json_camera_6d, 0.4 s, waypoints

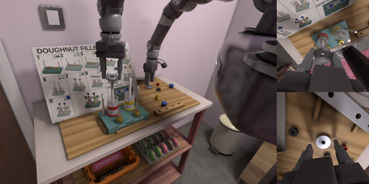R 70 -67 912, -7 87 48, 49 -39 78, 62. L -100 -63 540, -7 87 49, 100 7 2, 49. Base. Camera 438, 7 -87 -49
{"right": {"position": [0.070, -0.067, 0.912], "rotation": [-0.871, -0.292, 0.396, 0.487, -0.392, 0.781], "gripper": 0.062}, "left": {"position": [-0.100, -0.063, 0.540], "rotation": [0.018, -0.488, 0.873, 0.998, 0.067, 0.017], "gripper": 0.049}, "base": [0.000, 0.000, 0.000]}

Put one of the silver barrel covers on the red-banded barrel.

{"right": {"position": [0.070, -0.067, 0.912], "rotation": [-0.871, -0.292, 0.396, 0.487, -0.392, 0.781], "gripper": 0.062}, "left": {"position": [-0.103, -0.030, 0.559], "rotation": [0.018, -0.489, 0.872, 0.997, 0.069, 0.018], "gripper": 0.040}, "base": [0.000, 0.000, 0.000]}
